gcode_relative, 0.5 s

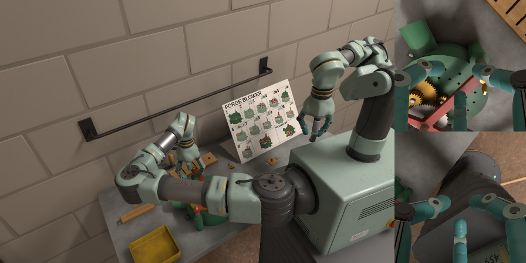R 263 -79 320, 0 0 -100, -93 -37 0, 29, tips 0 -23 146, 20 11 146, -20 11 146. L 443 324 135, -1 1 -100, 99 -15 -1, 42, tips 0 26 145, 27 -16 147, -27 -16 147. Base. Camera -287 462 876, 78 -20 -59, -31 -94 -10

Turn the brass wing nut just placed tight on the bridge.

T1 G91 G1 X0.6 Y-0.4 Z-0.1 A0.0 B0.0 C0.0 S29.1
T2 G91 G1 X-21.1 Y-29.4 Z-1.1 A0.0 B0.0 C0.0 S46.8
T2 M100 (thumb) 0.0 3.5 1.0
M100 (base) -0.1 0.1 0.0
